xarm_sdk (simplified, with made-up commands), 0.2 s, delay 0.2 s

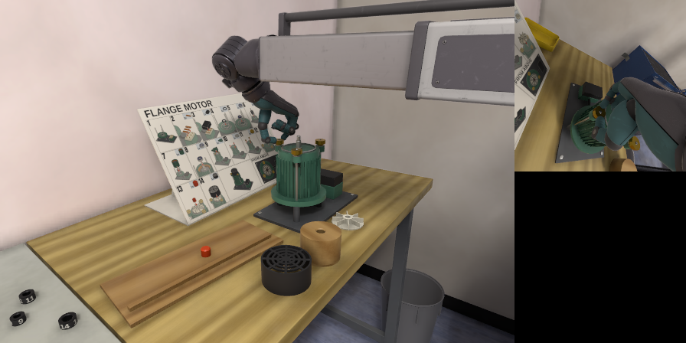R 732 -149 991, 0 0 -100, -48 -88 0, 0, tips 14 33 105, 19 63 103, 7 33 70, -8 28 64, -17 31 56. Base. Camera 296 500 1194, 58 -74 -33, -80 -60 -4
arm.set_servo_cartesian([731.8, -148.6, 991.2, -180.0, 0.0, -28.4])
arm.set_gripper_position(1)
arm.move_thumb(13.7, 32.9, 105.3)
arm.move_index(19.2, 63.3, 103.1)
arm.move_middle(6.6, 32.7, 69.9)
arm.move_ring(-7.9, 28.5, 64.3)
arm.move_little(-17.0, 31.1, 56.5)
base.move(0.0, 0.0, 0.0)

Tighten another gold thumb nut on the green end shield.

arm.set_servo_cartesian([731.8, -149.3, 989.3, -180.2, 0.0, -36.3])
arm.set_gripper_position(0)
arm.move_thumb(22.1, 56.9, 85.8)
arm.move_index(22.2, 45.3, 93.4)
arm.move_middle(6.6, 32.4, 69.8)
arm.move_ring(-8.1, 28.5, 63.4)
arm.move_little(-16.5, 31.1, 57.2)
base.move(0.1, -0.1, 0.0)
